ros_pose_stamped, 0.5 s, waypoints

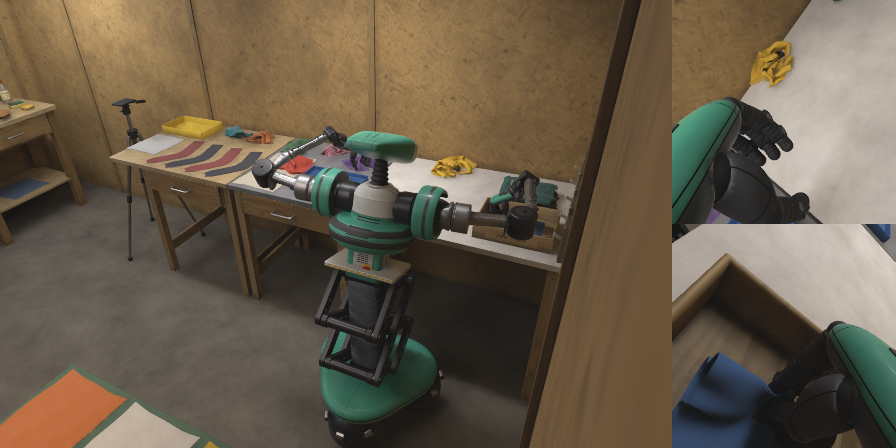R 472 -377 41, 1 -4 -100, 0 100 -4, 0, tips 16 36 124, 22 49 125, 6 47 126, -13 47 122, -28 49 109. L 440 237 200, 13 -10 -99, -81 56 -16, 41, tips 15 -19 124, 21 -75 126, 4 -75 125, -13 -76 121, -28 -78 109. Base. Camera -1393 -656 1164, 74 42 -53, 47 -88 -5
right_pose: {position: {x: 0.4722, y: -0.3775, z: 0.0414}, orientation: {x: -0.002, y: 1.000, z: -0.021, w: 0.003}}
right_gripper: {position: 0.0000}
right_thumb: {thumb_x: 0.0157, thumb_y: 0.0362, thumb_z: 0.1238}
right_index: {index_x: 0.0218, index_y: 0.0494, index_z: 0.1254}
right_middle: {middle_x: 0.0056, middle_y: 0.0470, middle_z: 0.1257}
right_ring: {ring_x: -0.0127, ring_y: 0.0472, ring_z: 0.1215}
right_little: {little_x: -0.0276, little_y: 0.0488, little_z: 0.1091}
left_pose: {position: {x: 0.4395, y: 0.2365, z: 0.2004}, orientation: {x: -0.463, y: 0.883, z: -0.074, w: 0.036}}
left_gripper: {position: 0.0415}
left_thumb: {thumb_x: 0.0152, thumb_y: -0.0186, thumb_z: 0.1245}
left_index: {index_x: 0.0211, index_y: -0.0752, index_z: 0.1257}
left_middle: {middle_x: 0.0039, middle_y: -0.0750, middle_z: 0.1255}
left_ring: {ring_x: -0.0127, ring_y: -0.0755, ring_z: 0.1215}
left_little: {little_x: -0.0279, little_y: -0.0777, little_z: 0.1093}
base: {forward: 0.0000, left: 0.0000, turn_left: 0.000}

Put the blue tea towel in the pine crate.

right_pose: {position: {x: 0.4725, y: -0.3714, z: 0.0390}, orientation: {x: -0.001, y: 1.000, z: 0.011, w: 0.004}}
right_thumb: {thumb_x: 0.0189, thumb_y: 0.0658, thumb_z: 0.1102}
right_index: {index_x: 0.0189, index_y: 0.0308, index_z: 0.1164}
right_middle: {middle_x: 0.0053, middle_y: 0.0379, middle_z: 0.1207}
right_ring: {ring_x: -0.0127, ring_y: 0.0476, ring_z: 0.1215}
right_little: {little_x: -0.0280, little_y: 0.0493, little_z: 0.1090}
left_pose: {position: {x: 0.4394, y: 0.2367, z: 0.2004}, orientation: {x: -0.463, y: 0.883, z: -0.074, w: 0.036}}
left_gripper: {position: 0.0419}
left_thumb: {thumb_x: 0.0151, thumb_y: -0.0187, thumb_z: 0.1245}
left_index: {index_x: 0.0212, index_y: -0.0753, index_z: 0.1257}
left_middle: {middle_x: 0.0038, middle_y: -0.0753, middle_z: 0.1259}
left_ring: {ring_x: -0.0122, ring_y: -0.0753, ring_z: 0.1213}
left_little: {little_x: -0.0278, little_y: -0.0778, little_z: 0.1093}
base: {forward: 0.0000, left: 0.0002, turn_left: 0.000}
